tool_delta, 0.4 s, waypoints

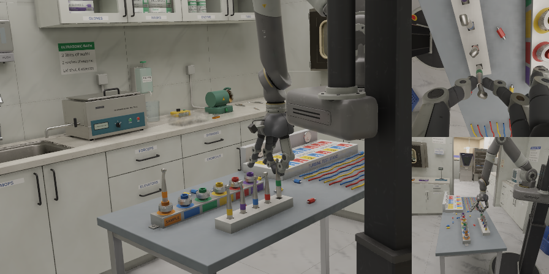R 199 390 1429, -1 100 0, -48 0 88, 6, tips 0 -17 175, 30 104 173, 0 12 177, -30 104 172. Base. Camera 1338, -1 19 98, 100 6 0

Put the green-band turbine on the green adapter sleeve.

R545531459500500516494t500516493i500504496m500475488r500491504 B500500500
